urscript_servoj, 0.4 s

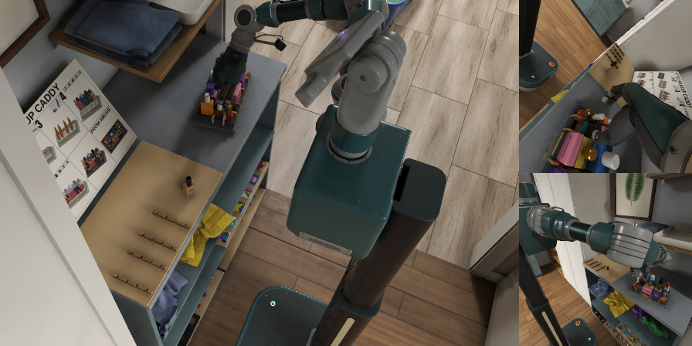R joints 68 80 -95 86 132 -59 -112, 432 -387 135, 18 1 -98, -4 100 0, 62, tips 15 8 124, 24 85 125, 7 85 125, -10 41 60, -22 40 55. Torso joints 868. Base. Camera 42 571 1321, 15 -52 -84, -93 -36 6
servoj([1.1840, 1.4041, -1.6590, 1.4980, 2.2981, -1.0260, -1.9545])
rq_move(90)
set_thumb([0.015, 0.008, 0.124])
set_index([0.024, 0.085, 0.125])
set_middle([0.007, 0.085, 0.125])
set_ring([-0.010, 0.041, 0.060])
set_little([-0.022, 0.040, 0.055])
set_torso([0.868])
set_base([0.000, 0.000, 0.0000])

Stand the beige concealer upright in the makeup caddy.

servoj([1.2794, 1.3552, -1.7682, 1.7656, 2.1220, -0.7974, -1.4993])
set_middle([0.007, 0.085, 0.126])
set_ring([-0.010, 0.041, 0.065])
set_little([-0.021, 0.039, 0.059])
set_torso([0.867])
set_base([0.000, 0.000, 0.0004])
